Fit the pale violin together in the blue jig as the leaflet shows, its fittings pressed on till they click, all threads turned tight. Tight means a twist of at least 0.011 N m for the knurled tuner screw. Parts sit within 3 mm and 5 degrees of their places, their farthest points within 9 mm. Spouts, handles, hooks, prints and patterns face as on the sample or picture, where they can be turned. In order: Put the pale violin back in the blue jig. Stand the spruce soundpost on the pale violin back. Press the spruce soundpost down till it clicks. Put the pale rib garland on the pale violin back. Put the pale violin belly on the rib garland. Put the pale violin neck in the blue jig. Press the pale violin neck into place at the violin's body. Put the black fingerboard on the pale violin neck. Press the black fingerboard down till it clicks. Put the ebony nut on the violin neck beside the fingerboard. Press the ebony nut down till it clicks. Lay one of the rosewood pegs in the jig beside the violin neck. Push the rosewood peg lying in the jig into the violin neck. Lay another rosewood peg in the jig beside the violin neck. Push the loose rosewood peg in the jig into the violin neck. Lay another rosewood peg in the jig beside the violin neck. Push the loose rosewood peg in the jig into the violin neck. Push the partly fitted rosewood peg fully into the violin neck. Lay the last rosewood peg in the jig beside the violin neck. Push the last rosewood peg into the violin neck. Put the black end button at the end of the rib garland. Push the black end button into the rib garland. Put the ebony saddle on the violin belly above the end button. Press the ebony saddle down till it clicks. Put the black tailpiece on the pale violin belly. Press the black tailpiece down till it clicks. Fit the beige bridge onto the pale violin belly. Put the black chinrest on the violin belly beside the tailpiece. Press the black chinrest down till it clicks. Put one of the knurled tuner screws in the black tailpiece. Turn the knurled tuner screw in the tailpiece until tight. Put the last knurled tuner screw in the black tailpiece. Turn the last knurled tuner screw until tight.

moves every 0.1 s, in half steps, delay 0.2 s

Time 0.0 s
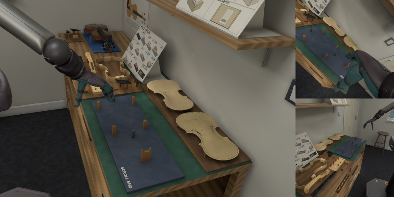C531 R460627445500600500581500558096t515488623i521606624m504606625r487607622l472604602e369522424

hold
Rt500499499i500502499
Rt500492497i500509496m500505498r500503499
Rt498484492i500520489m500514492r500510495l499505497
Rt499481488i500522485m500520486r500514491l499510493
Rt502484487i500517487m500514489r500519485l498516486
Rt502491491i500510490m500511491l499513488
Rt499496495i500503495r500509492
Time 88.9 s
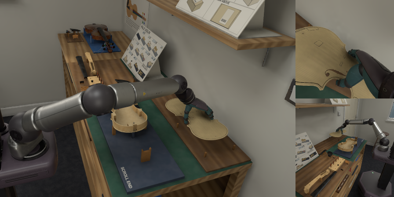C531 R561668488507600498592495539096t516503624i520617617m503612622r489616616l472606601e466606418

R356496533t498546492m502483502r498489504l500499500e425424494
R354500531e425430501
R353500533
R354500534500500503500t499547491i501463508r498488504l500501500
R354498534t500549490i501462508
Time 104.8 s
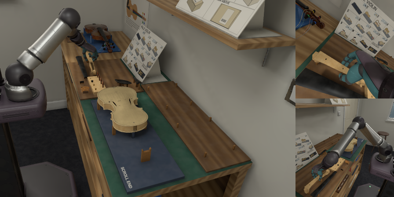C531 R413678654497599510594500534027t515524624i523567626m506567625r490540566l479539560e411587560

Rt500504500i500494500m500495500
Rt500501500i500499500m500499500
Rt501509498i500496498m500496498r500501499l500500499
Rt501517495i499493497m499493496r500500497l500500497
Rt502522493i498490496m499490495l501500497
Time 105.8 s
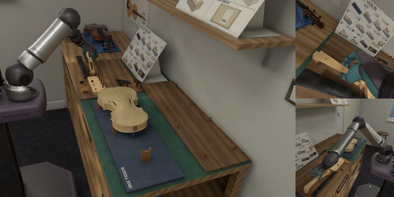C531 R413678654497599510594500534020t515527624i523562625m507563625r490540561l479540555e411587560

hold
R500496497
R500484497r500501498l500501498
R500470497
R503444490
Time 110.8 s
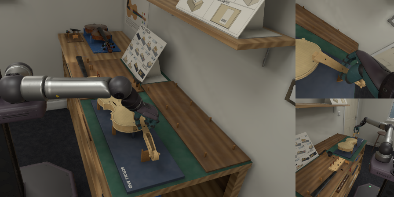C531 R509658448496599510594501533020t515527624i524562625m507563625r490542556l478542551e398615434

hold
hold
R497498500
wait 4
R496498505
hold
hold
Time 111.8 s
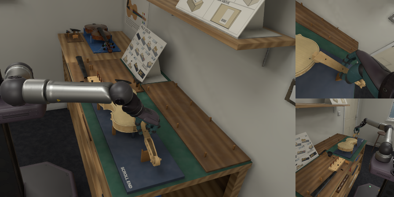C531 R510660447496599509594500533020t515527624i524562625m507563625r490542556l478542551e399616434

Rm499491497r500501500
hold
hold
R497504500501498498500
R498512499501496498500
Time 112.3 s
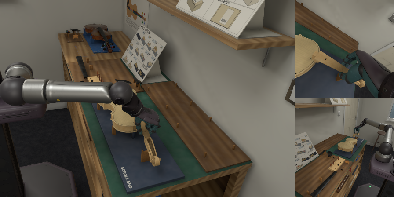C531 R510660447496599509594500533020t515527624i524562625m506563626r490543556l478542551e399616434

R498516499
R500516500500496500500
R502514501
R500512503
R497508500
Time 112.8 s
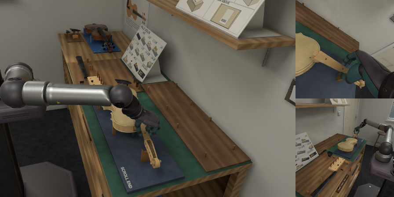C531 R510662447497599510594500535020t515527624i524562625m506563626r490543556l478542551e399618433

R493504499e497512495
R494502498e498512496
R497502500e500510497
R499502504e500504500
R498502506
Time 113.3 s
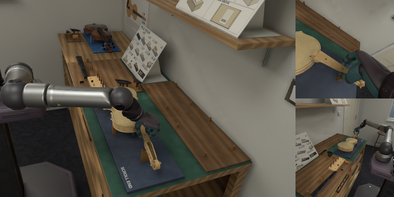C531 R510664447496599510594500535020t515527624i524562625m506563626r490543556l478542551e399620433

R496504505503500500500
R496504505504500501500
R496506502506500502500
R497506503506500502500
R497506503
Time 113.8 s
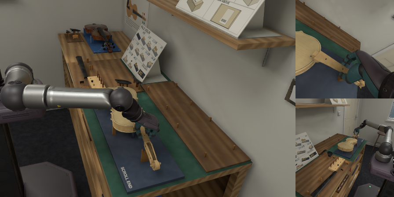C531 R510665448496599511594500535020t515527624i524562625m506563626r490543556l478542551e399620433

hold
R497500503
hold
hold
hold
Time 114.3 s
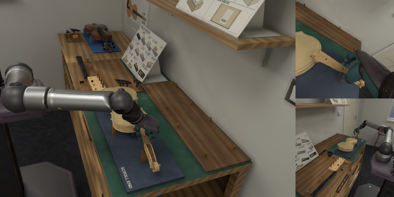C531 R510666447495599514594500535020t515527624i524562625m507563626r490543556l478542551e399621432

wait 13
Rt504521493i498488496m500490496
hold
hold
hold
hold
hold
hold
hold
R497502503503500503500
R497506500506500502500
R497510500510500503500
R497512500512500504500
R497514500513500506500
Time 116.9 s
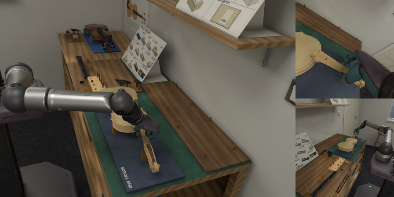C531 R510667447494599516594500535020t515527624i523563625m507563626r490543556l478542551e400623432

R497514500513500506500
R499514502512500504500
R499512502510500503500
R499508502507500503500
hold
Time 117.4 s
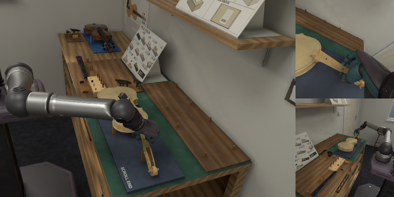C531 R510670447491597524594500535020t515527624i523563625m507563626r490543556l478542551e402626433

hold
hold
hold
Rt501511497i499494498m499495498
Rt499500500i500499500m500499500
Rt500498500i500502500m500502500
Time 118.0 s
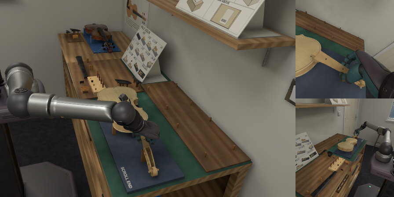C531 R510670447490596526594500535020t515527624i523562625m507563625r490543556l478542551e403627433

Rt500497500i500505500m500505500
Rt501491500i500513500m500513500r500499502l500499501
Rt501490500i500512500m500512500r500497503l501498505
Rt500495500r500498506l500499504
Rr500499504l501498504
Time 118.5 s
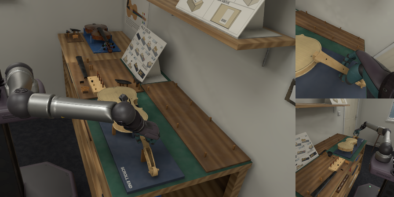C531 R510671447490596526594500535037t515520624i523572626m507572626r490542557l478541551e403627433

Rl501499504
Rr500500502l501500504
Rr500500502
Rr500500502l500500502
R498492499r500500502
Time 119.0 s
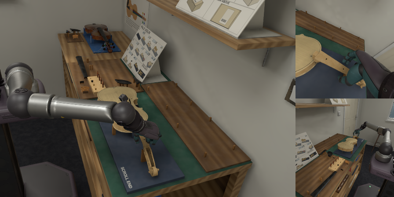C531 R510671447490596526594500535045t515517624i523577625m507577626r490540563l479539558e403627433

R500480497r500500502
R501466493
R502454491r500500501
R502448488
R503450490
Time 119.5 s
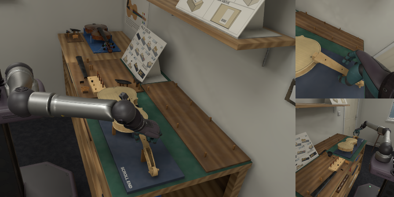C531 R510667446490596526594500535045t515517624i523577625m507577626r490540566l478539560e403625434

R502460491
hold
hold
hold
hold
